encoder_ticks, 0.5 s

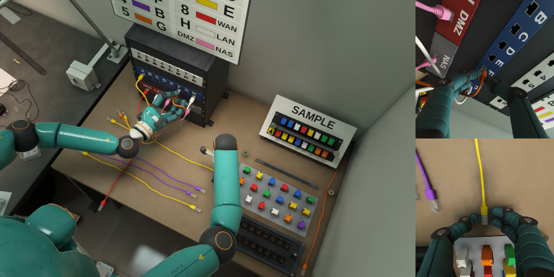R joints 67 43 -58 59 73 -82 26, 573 -276 17, 0 0 -100, 100 1 0, 22, tips 0 -20 146, 12 20 147, -12 18 147. L joints 70 20 -72 76 -31 -60 -48, 678 -44 204, 99 -16 0, 8 52 85, 11, tips 0 5 145, 12 -13 143, -12 -32 147. Torso joints 480. Base. Camera 162 -394 1171, 40 17 -90, 46 -89 3
2814,2542,1392,2724,2879,1118,2346,22,0,-20,146,12,20,147,-12,18,147,2848,2274,1226,2908,1699,1364,1504,11,0,5,145,12,-13,143,-12,-32,147,480,0,0,2048

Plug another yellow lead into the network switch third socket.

2815,2539,1391,2718,2880,1116,2343,8,0,-12,146,12,12,147,-12,10,147,2855,2270,1230,2875,1696,1389,1515,0,0,-13,135,12,11,130,-12,-32,146,480,0,0,2048
